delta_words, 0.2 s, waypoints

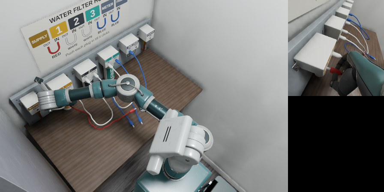R -309 959 588, -33 93 18, 73 12 68, 2, tips 19 34 106, 19 57 107, 6 46 62, -10 44 56, -22 42 51. Base. Camera 1916, 8 83 55, 100 -9 0

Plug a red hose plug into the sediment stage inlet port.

R right 1 up 1 away 3 tipaway 0 close 2t505525484i505479484m500500499r500500499l501500500 B500500500
